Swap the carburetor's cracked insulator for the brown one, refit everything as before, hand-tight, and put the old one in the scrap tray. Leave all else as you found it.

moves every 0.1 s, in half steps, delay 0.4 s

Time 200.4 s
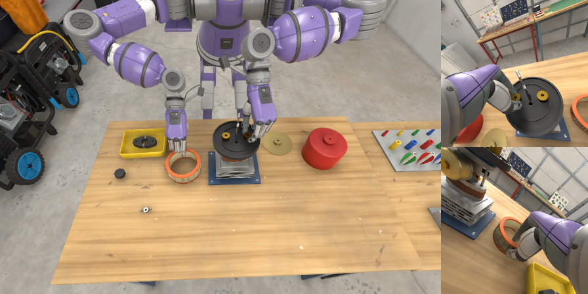C555 R470649351501598482504482402012t515528625i515566625m507544574r490541566e401581408 L520615340481598492463500593007t516469624i515438625m506456569r490459561e591563395

Lt498478492m500500497r500499498
L498500500
hold
Lm500499499r500498499
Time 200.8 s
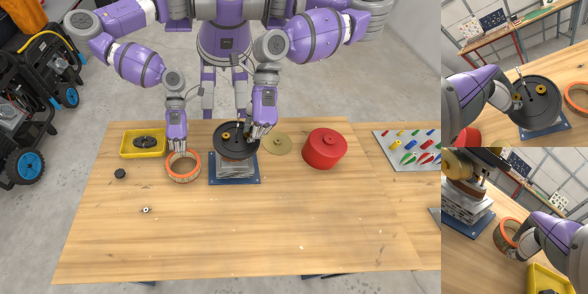C555 R470649351501598482504482402012t515528625i515566625m507544574r490541566e401581408 L521615340480598497485500599007t518469624i515438625m506456566r490459558e596565398

Rt500502500i500499500 Lt499479492i504521492
Rt500506500i500495500 Lt499490497i502510497r499500500
Lt500501500i499500500m500501501r500502501
Rt500506500i500495500 Li499499500
Rt500505500i501494500 Lt500501500i500499500
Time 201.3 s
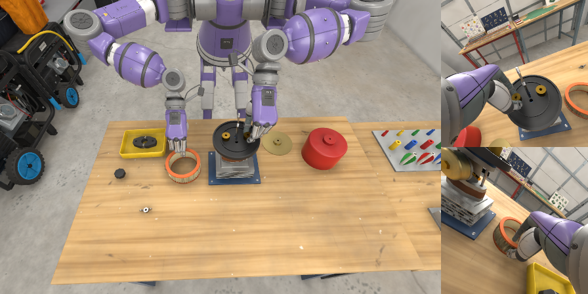C555 R470649351501598482504482402012t515528625i515566625m507544574r490541566e401581408 L521615340480598496482500598007t517469624i515438625m507456563r490458556e595565398

Rt500505500i501495500 Lt500502500i500498500
Rt500505500i501494500 Lt500503500i500497500
Rt500502499i500498499 Lt499507500i500493500m500500504r500501504
Rt500506498i500494498m500500499 Lr500501505
